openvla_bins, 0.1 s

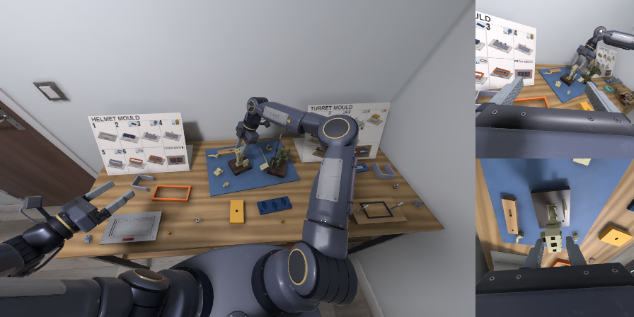R 13 -44 801, -30 72 63, 47 68 -56, 39. L -361 95 513, 50 -52 70, 86 15 -49, 110. Base. Camera 743, 0 -63 -78

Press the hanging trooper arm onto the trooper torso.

128 126 127 128 128 128 90 130 127 131 128 125 130 162 128 128 128
